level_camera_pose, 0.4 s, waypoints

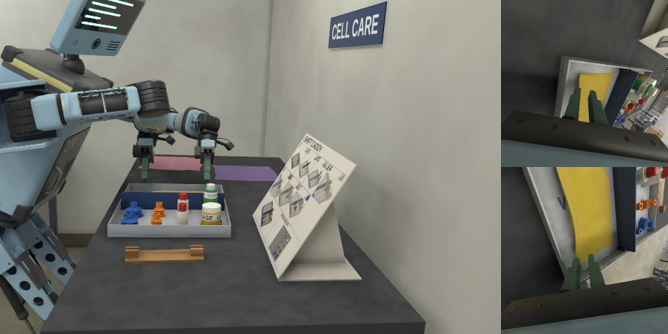R -338 397 1491, 7 82 -57, 11 -57 -81, 15. L -130 397 1521, 7 82 -56, 10 -57 -82, 15. Base. Camera 462, 1 22 97, 100 -5 0
R416599623507582443511443419015 L468599630507582444510443418015 B500500500

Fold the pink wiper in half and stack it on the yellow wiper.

R416593624510585449517448417015 L467593635510586449517448416015
